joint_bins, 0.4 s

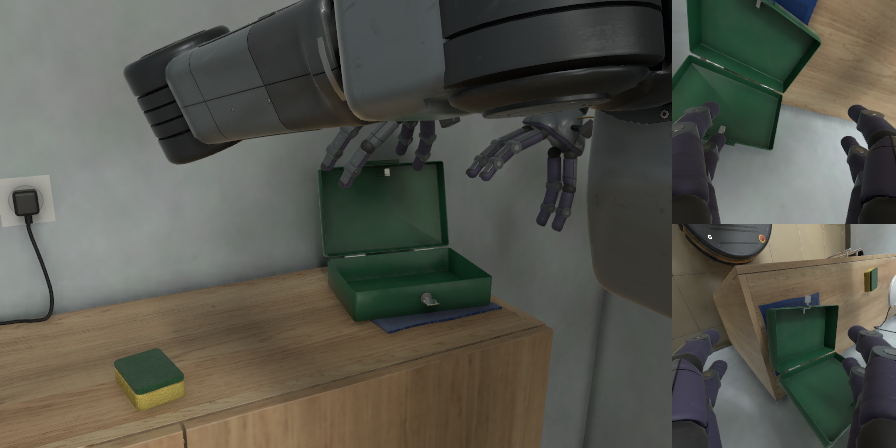R joints 87 74 -91 104 119 -70 -56, 611 -278 186, 1 56 -83, 17 81 56, 151, tips 22 -88 176, 22 88 176, -22 88 176, -22 -87 176. L joints 76 20 -67 91 -134 102 166, 673 -28 257, 47 14 -87, -30 95 -1, 151, tips 22 87 176, 22 -88 176, -22 -88 176, -22 87 176. Torso joints 712. Camera -179 469 450, 86 -43 -29, -45 -89 0

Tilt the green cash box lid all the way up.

done
